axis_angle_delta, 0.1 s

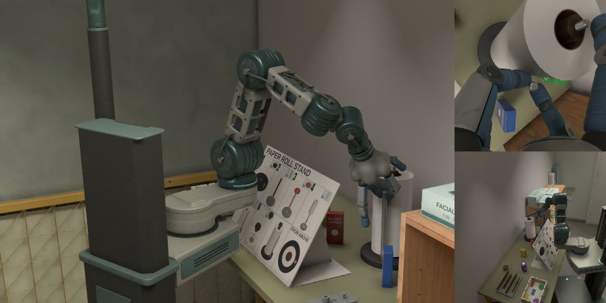R 379 -405 213, 56 -11 -82, -16 -99 3, 5, tips 0 -11 156, 97 0 155, 0 13 157, -98 0 155. Base. Camera -1121 -1092 808, 75 60 -28, 62 -78 -3

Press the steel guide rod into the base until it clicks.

position: 0.1 0.1 -1.0; rotation: 0.89 0.46 -0.05 0.2; gripper: 0.0; thumb: 0.0 2.5 -1.7; index: 0.0 0.0 0.0; middle: 0.0 -4.0 -3.5; ring: 0.0 0.0 0.0
base: 0.0 0.0 0.0
